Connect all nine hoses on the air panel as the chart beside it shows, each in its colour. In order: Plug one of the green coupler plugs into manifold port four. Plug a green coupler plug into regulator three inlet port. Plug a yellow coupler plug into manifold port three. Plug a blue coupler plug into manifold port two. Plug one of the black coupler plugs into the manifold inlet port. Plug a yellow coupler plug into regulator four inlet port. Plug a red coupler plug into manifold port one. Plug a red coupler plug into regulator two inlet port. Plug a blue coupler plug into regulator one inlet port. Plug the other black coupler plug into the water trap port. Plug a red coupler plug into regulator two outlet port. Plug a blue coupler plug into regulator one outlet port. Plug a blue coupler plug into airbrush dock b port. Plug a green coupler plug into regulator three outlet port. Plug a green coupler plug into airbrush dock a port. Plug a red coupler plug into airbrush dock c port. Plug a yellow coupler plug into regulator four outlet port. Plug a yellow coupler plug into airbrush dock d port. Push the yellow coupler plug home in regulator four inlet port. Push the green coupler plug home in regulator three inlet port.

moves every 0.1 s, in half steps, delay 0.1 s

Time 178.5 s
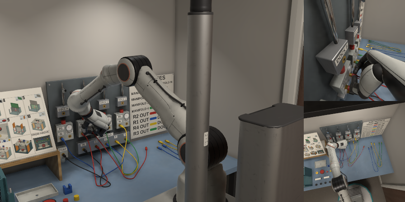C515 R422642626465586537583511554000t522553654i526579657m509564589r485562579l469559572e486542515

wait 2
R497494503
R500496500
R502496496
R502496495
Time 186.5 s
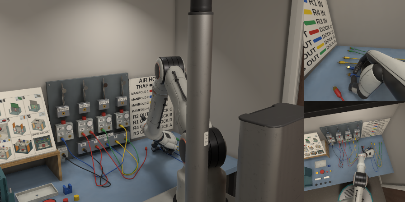C515 R510675650474582551589500546000t525552655i526578656m509562592r486558582l469558574e517545535

R499484497t501511495i502490495r500502498
R499470497t500507497i501493497m500502498
R500456496t500506497i501494497r500502499
R495444491
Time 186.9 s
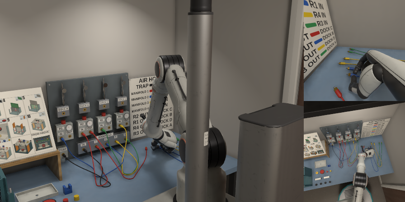C515 R510672650474582551589500546000t525552655i526578657m509564589r486560580l469559572e518543534

R489436486i501494497
R472434474t501507497i502493497
R455438458t501508496i502492496
R437448441t501510495i502491495r499501500
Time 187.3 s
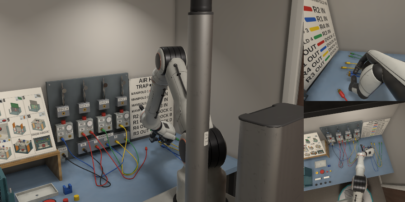C515 R506657646474581552589500546000t525551655i527578657m509565589r486561579l469559572e517532524

R423454432t501511495i501490495
R414460428497496503500t501512494i501489494
R410466427494494504500i502488494
R407472429493490506500
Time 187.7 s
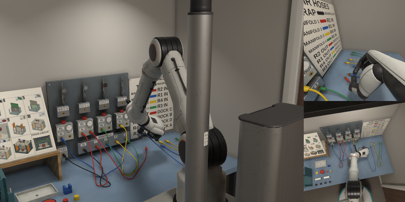C515 R488648632472582551588501547000t525552655i526578657m509565589r485561579l469559572e511524513

R400478431491488505500
R398484434489488504500
R394488435490486507500
R393490436490488507500
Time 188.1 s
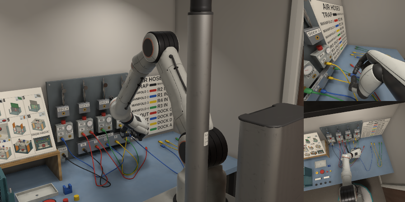C515 R469644619467583545585505552000t525551655i527578657m509565589r485561579l469559572e507521506

R395492437492490503500
R394492439
R394494439
R397494441
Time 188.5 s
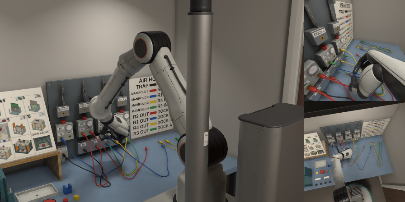C515 R442642604463584539582509557000t525551655i527578657m509565589r485561579l469559572e498523500

R396492444498498504500
R403494458
R410496475
R429500503
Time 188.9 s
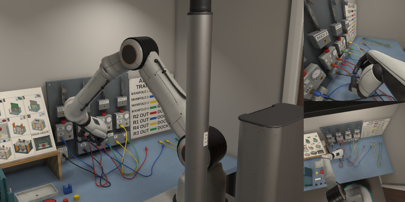C515 R419641594462584539581510557000t525551655i527578657m509565589r485561579l469559572e487528498

R444500527
R459502538
R472500538
R482498529
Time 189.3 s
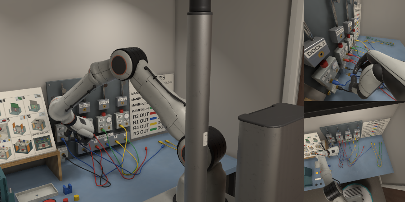C515 R407642599462584538581510557000t525551655i527578657m509565589r485561579l469559572e482535501

R489498519
R496498509t501511495i501490494
R501498503t501510496i501491495
Rt501506497i501495497r500500499
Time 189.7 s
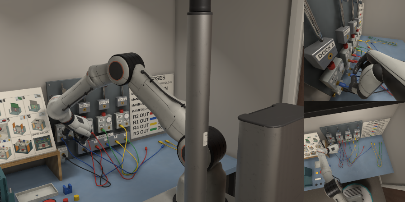C515 R404642603462584538581511558000t525551655i526578657m509565589r485561579l469559572e480539504

hold
hold
hold
hold
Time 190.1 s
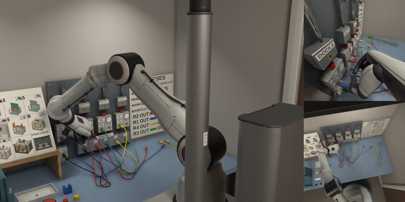C515 R404642603461584538581511558000t525551655i527578657m509565589r486561579l469559572e480539503

R504498502
hold
hold
hold
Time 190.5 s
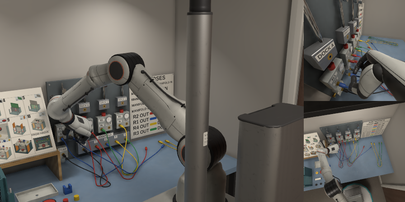C515 R404642604461584538581511558000t525551655i527578657m509565589r486561579l469559572e480539504

R500500504498504499500
R497502512498506499500
R495504515498506499500
R497502512499504497500t501507497i501493497
